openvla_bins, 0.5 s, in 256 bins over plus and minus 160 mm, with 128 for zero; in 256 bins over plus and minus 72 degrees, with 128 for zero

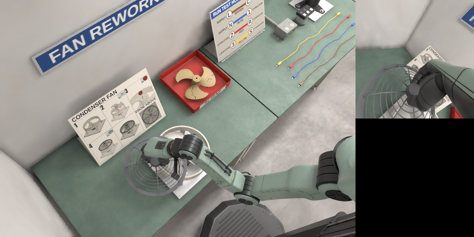R -90 171 1228, -6 46 89, -92 -37 14, 34, tips 19 30 148, 27 84 150, 5 83 150, -16 77 146. Base. Camera 1406, 5 -46 -89

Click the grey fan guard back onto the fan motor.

202 83 162 128 133 138 42 128 128 128 128 128 128 128 128 128 128 128 128 128 128 128
